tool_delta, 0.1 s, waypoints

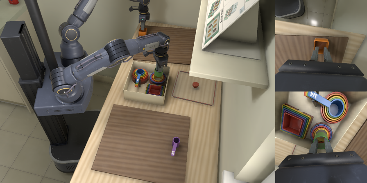R 129 1041 1060, 0 100 0, -30 0 95, 23. L 41 1073 1536, 0 100 0, 18 0 98, 17. Base. Camera 1143, 0 76 65, 100 0 0

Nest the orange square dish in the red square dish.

R500501519500499501503 L501500512500499495500 B500500500
